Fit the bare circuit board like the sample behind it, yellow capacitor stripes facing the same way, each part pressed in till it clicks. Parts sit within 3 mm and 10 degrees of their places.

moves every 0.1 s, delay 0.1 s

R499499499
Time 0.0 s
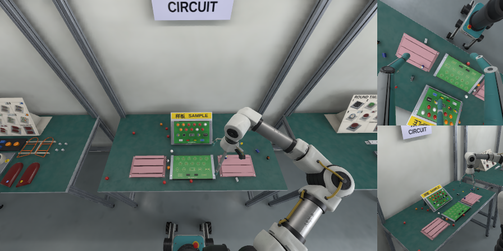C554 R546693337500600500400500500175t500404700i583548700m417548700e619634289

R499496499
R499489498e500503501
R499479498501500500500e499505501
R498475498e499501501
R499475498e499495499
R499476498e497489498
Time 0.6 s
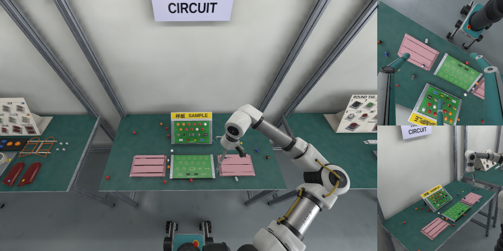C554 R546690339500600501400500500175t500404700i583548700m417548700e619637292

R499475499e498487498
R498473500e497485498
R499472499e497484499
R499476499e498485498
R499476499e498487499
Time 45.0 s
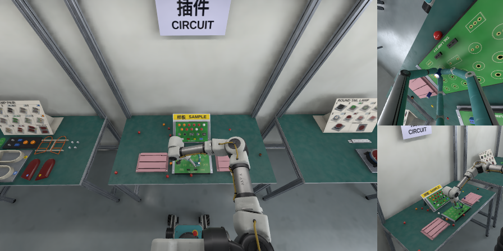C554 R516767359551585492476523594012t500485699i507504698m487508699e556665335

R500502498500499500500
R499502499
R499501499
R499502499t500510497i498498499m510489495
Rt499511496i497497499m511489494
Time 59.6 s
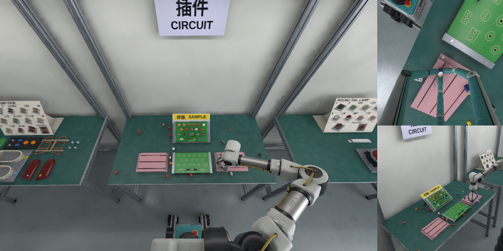C554 R562770354500600500499500600011t500489698i511508699m491506699e625661298

R499490499
R497481499
R487471500501499500500
R473468501501498500500
R458471504502497499500e484489521
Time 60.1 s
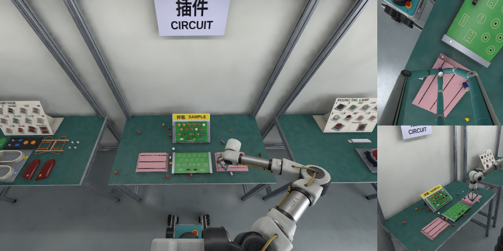C554 R560765354499600500499500600011t500489698i511508699m491506699e625659297

R447478505502497499500e474491531
R442485505502497499500i460474475m540477475e468494535
R440490506502497500500e465498535
R441496506502497500500
R444501505502497500500
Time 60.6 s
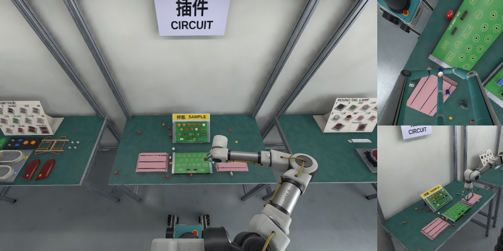C554 R539756356501600503494497600010t500489698i511507699m491506699e614655310

R451506504502497500500
R461510503502497500500
R474514502502498500500
R485515501
R494511499
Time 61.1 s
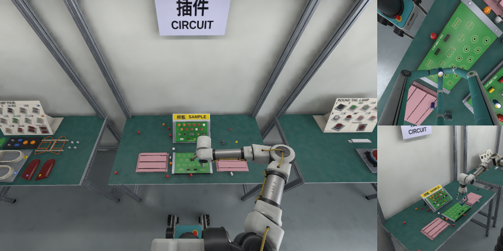C554 R520759359501600506490494599010t500489698i511507699m491506699e600659321

R497505499501500501500
Re502497499
hold
hold
hold
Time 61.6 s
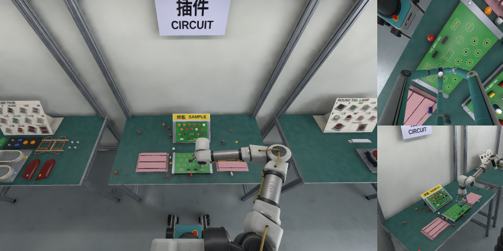C554 R518762359500600507490493599010t500489698i511507699m491506699e599660322

hold
R499504499500503500500
R499509499501506499500
R498512499501506499500
R498511499501505499500t500528488i460474475
R499508499
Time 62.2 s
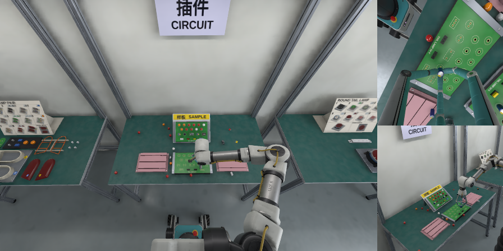C554 R518764359501600507495493600010t500489698i511507699m491506699e598661322

R499505499
R499503499
R499504499
R500505500
R500505499
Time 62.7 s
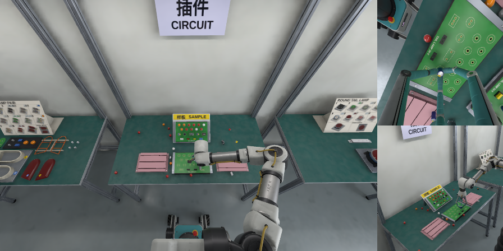C554 R518767359502600508497492600010t500488698i511507699m491505699e597663323

R500506499m539478477
R500507499
R500506499500500500500
hold
R500505499
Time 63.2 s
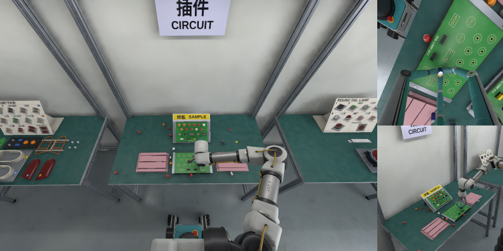C554 R518768360501600508497492600010t500488698i511506699m491505699e597664323

hold
hold
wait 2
R499505499
R499506499
R499508499
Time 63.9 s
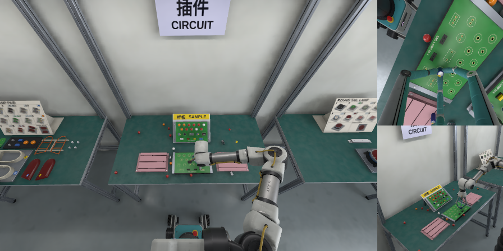C554 R518768360501600508497492600010t500488698i511506699m491505699e597664323

R500509499
Rt500531486i460477477m539477476
R500509499
hold
hold
R499506499
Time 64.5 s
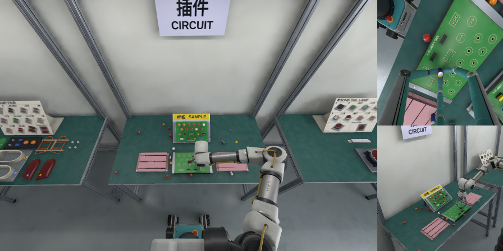C554 R518769360501600508497492600010t500488697i511507698m491505699e597665324

R499503499
R500501499
R500499499t500523491i469482485m530482484
Rt500508497i489494496m511494496
Rt500499500i500500501m499500500
Rt500499500i501500500m499501500
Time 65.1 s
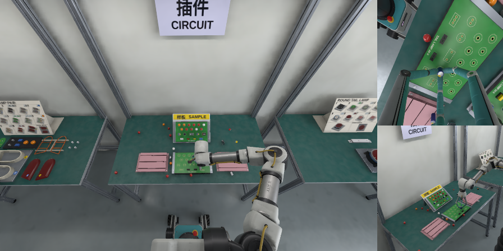C554 R518768359501600508497492600011t500488697i512507699m491506699e597664323

Rt500499500i501501500m499501500
Rt500498500i501501499m499501500
Rt500498500i501501500m498501500
Rt500498500i501501500
Rt500500499
Rt500500501i502501500m496502500
Rt500498501
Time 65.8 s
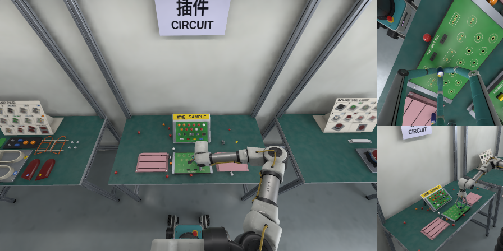C554 R518769359501600508497492600019t500484697i515509699m487508699e597664322

Rt500497502
Ri501500500m498501500
Rt500498501
R499498499
R499495499
R499490499
R499483499
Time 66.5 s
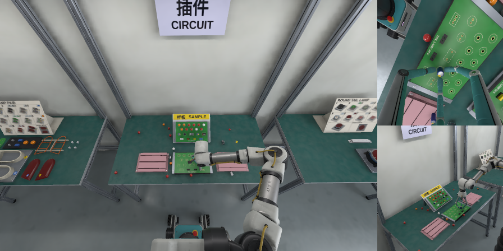C554 R518768359501600508497492600026t500481699i517510699m483510699e597664322

R499479499
R499479499
R499483499
R498489499
R499495499
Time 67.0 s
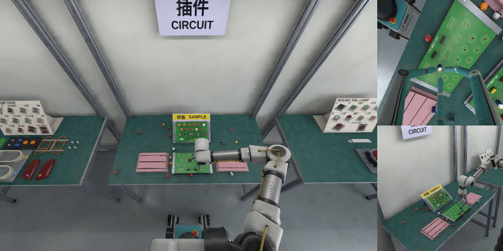C554 R518761359501600508497492600026t500480699i517510699m483510699e599660322

hold
hold
hold
B500494505
B500484514
B501473524
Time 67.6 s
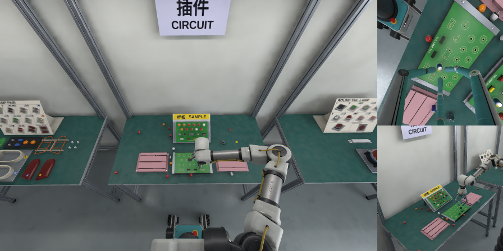C554 R519760359502600508497492600026t500480699i517510699m483510699e600660322

B501462534
B502452543
B502444550
B503439555
B503435559
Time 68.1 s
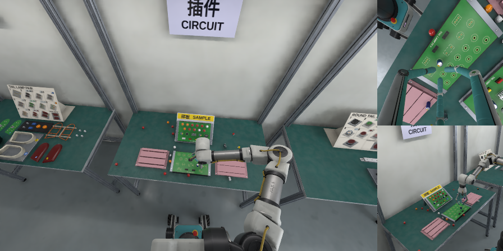C554 R521760359502600508497492600026t500480699i517510699m483510699e603660321

B504433561
B504433562
B504435560
B503438557
B503443552
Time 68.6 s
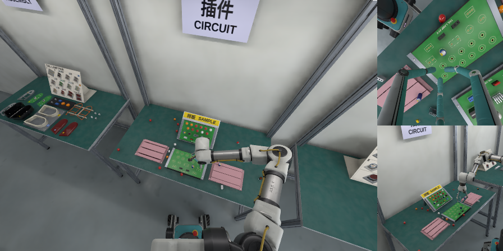C554 R518760359501600508497492600026t500480699i517510699m483510699e599660322

B502450546
B502459537
B501468528
B501479518
B500491509
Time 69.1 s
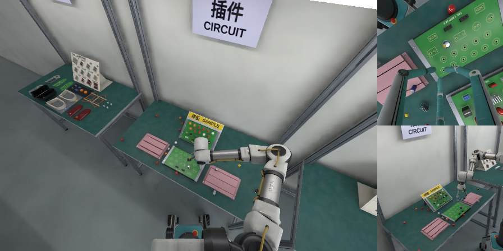C554 R516760359501600508497492600026t500480699i517510699m483510699e595660322

hold
hold
hold
hold
hold
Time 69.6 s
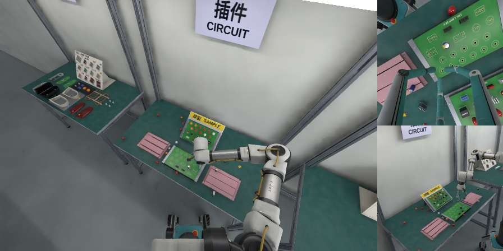C554 R517760359502600508497492600026t500480699i517510699m483510699e597660322

hold
hold
hold
hold
R502488498499499501500t500499500i501501500m499500500
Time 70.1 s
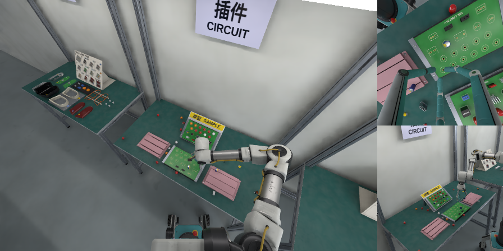C554 R518760359501600508497492600026t500480699i517510699m483510699e599660322

R509478496499497503500
R526475490497493507500
R543481483495489510500
R557490478494486513500e564496443
R562496476494485514500e561498437
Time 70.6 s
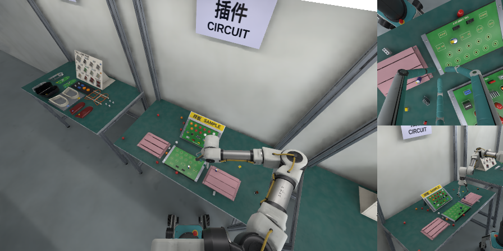C554 R528753355492600503488496599028t500480699i518511699m482510699e610657314

R563500475495485515500e554502434
R562503475495485515500e546503435
R562506475496485516500e538504437
R562507475497485516500e530503442
R562508476498485516500
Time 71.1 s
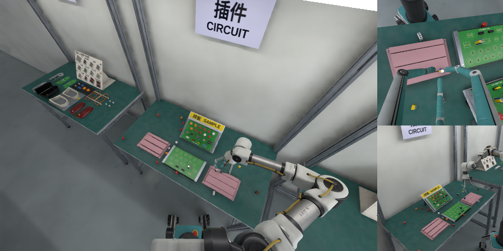C554 R554753344469595492467497594028t500480699i518511699m482510699e632657286

R562509475498486516500
R562511475498486516500
R562511476499486517500
R561512475500486517500
R561513475501487517500
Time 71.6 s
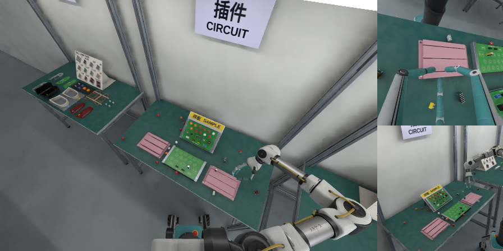C554 R580758333449584481449488586028t500480699i518511699m482510699e640659266

R560514475501487518500
R560515475502488518500
R558517475502488518500e493511521
R556517476502489517500
R549517478503491515500
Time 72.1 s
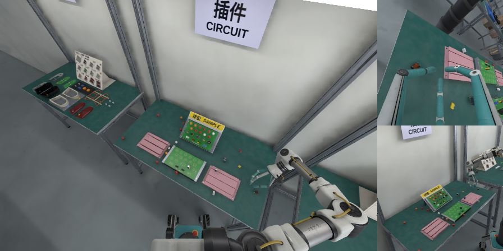C554 R606764321432567472441471575028t500480699i518511699m482510699e640663265

R540517481503493513500
R524516484502495509500
R509514488501496506500
R499509493
hold
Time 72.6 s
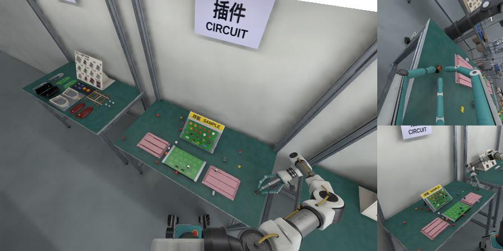C554 R618771314424556467440459569028t500480699i518511699m482510699e635672276

hold
hold
hold
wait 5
R499497499
hold
